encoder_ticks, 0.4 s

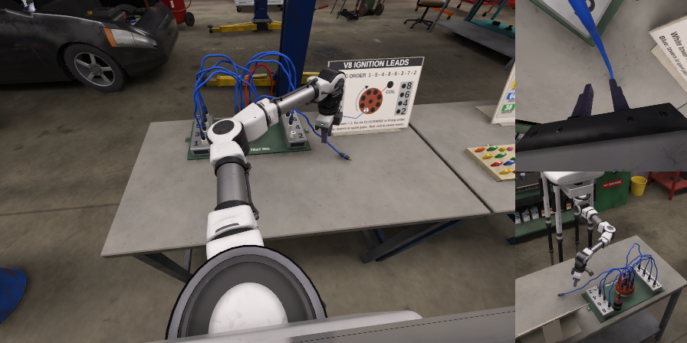R joints -10 86 81 76 -90 -87 -116, 776 -334 109, -2 -22 -97, 77 -63 13, 30. Torso joints 682. Base. Head -6 52. Camera 245 -8 606, 61 -6 -79, -11 -99 0
1938,3024,2967,2912,1023,1062,733,30,682,0,0,2048,1979,2639

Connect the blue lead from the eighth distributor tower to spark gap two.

2027,2956,2914,2802,977,1099,631,50,682,0,0,2048,1979,2638
